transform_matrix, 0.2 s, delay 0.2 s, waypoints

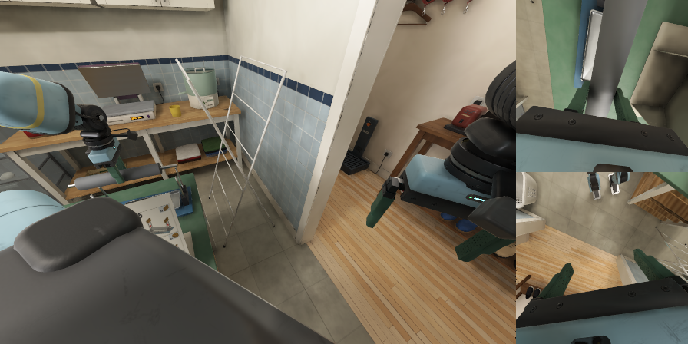R 347 -116 1193, 0 0 -100, 0 100 0, 110. L 297 676 1041, -2 1 -100, -67 -74 0, 44. Base. Head 27 40. Camera 106 39 1440, 68 35 -64, 45 -89 0
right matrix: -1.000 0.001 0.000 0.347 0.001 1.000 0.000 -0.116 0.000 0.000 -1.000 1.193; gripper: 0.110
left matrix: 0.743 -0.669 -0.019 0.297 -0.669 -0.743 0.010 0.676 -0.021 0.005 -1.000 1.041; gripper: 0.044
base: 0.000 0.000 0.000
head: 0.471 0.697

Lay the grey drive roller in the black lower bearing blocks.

right matrix: -1.000 0.001 0.006 0.346 0.001 1.000 -0.006 -0.116 -0.006 -0.006 -1.000 1.193
left matrix: 0.759 -0.651 -0.006 0.325 -0.651 -0.759 0.006 0.666 -0.008 -0.001 -1.000 0.959; gripper: 0.032
head: 0.473 0.692
